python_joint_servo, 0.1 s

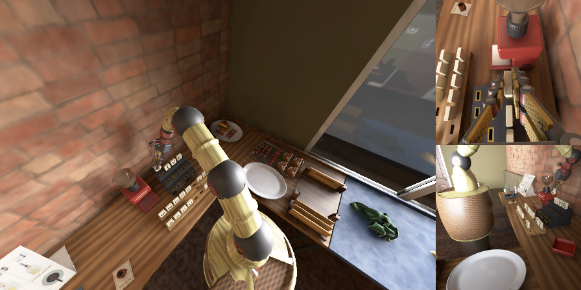R joints 1 44 17 72 41 64 50, 693 154 237, -16 59 -79, 97 26 0, 13. Torso joints 417. Base. Camera 45 145 1045, 52 -39 -76, -60 -80 0
arm.servo_j([0.015, 0.768, 0.305, 1.265, 0.710, 1.122, 0.874])
arm.gripper.move(0.013)
torso.move(0.417)
base.move(0.000, 0.000, 0.000)

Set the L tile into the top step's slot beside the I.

arm.servo_j([0.017, 0.784, 0.311, 1.258, 0.714, 1.111, 0.862])
arm.gripper.move(0.000)
